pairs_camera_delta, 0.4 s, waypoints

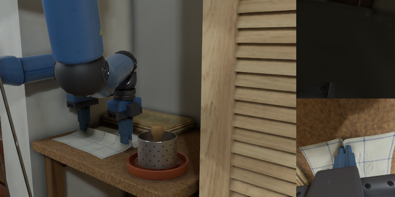R -65 120 982, 3 98 21, -70 17 -70, 2. L -215 95 1126, 3 98 21, 70 -17 69, 2. Base. Camera 330, -1 -98 -19

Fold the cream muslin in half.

R: position x=+15 y=-74 z=+3 rotation rx=+4.2 ry=-0.2 rz=-4.6 grip=+2 | L: position x=+13 y=-74 z=+1 rotation rx=+4.6 ry=-0.2 rz=-4.3 grip=+2 | base forward=+0 left=+0 turn_left=+0.0
